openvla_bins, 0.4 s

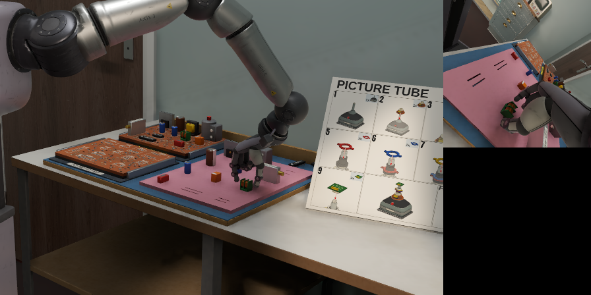R 54 71 1544, -3 96 28, -78 -20 59, 26, tips 12 13 104, 13 66 105, 5 37 62, -9 34 56. Base. Camera 550, 3 -96 -28

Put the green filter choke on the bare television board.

128 129 128 128 128 128 60 128 133 128 128 125 128 128 128 128 128 128 128 128 128 128
